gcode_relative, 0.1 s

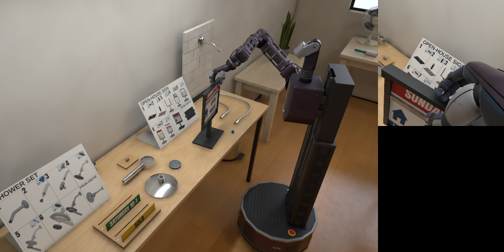R 503 13 381, 11 33 -94, 98 -17 6, 26, tips 13 20 104, 17 58 105, 4 58 106, -11 58 103, -23 61 92. Base. Camera 351 1523 1161, 16 -80 -58, -98 -21 3

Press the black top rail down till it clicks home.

G91 G1 X0.4 Y-0.3 Z-0.2 A0.0 B0.0 C0.0 S26.0
